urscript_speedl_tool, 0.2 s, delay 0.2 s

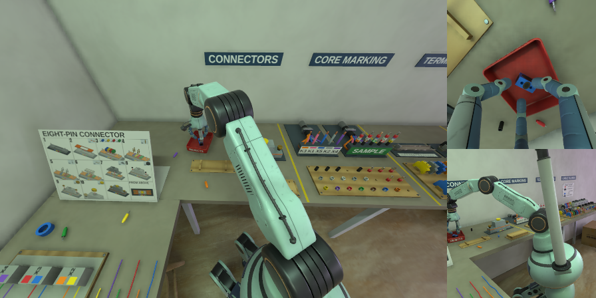R -131 550 637, 0 100 0, -31 0 95, 40, tips 0 -28 146, 24 14 146, -25 14 147. Base. Head -45 45. Camera 609, 0 71 71, 100 0 0

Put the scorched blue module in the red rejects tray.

speedl(in_tool([0.001, -0.002, -0.031, 0.00, 0.00, 0.00]), a=5)
rq_move(182)
set_thumb([0.000, 0.000, 0.000])
set_index([0.000, 0.000, 0.000])
set_middle([0.000, 0.000, 0.000])
set_base([0.000, 0.000, 0.00])
set_head([0.00, 0.00])
